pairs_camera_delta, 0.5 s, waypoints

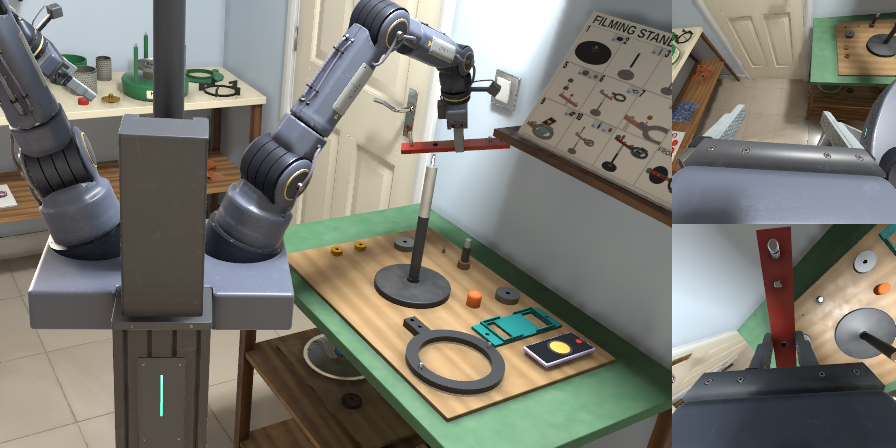R 296 -196 1882, 15 77 62, -13 64 -76, 32. L -553 -307 1691, 47 38 80, 54 59 -60, 110. Base. Camera 1717, 10 -89 -44

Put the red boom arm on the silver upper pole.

R: position x=-26 y=-62 z=-84 rotation rx=-6.7 ry=-26.7 rz=-19.5 grip=-32 | L: position x=+0 y=+0 z=+0 rotation rx=+0.1 ry=+0.0 rz=+0.0 | base forward=+0 left=+0 turn_left=+0.0
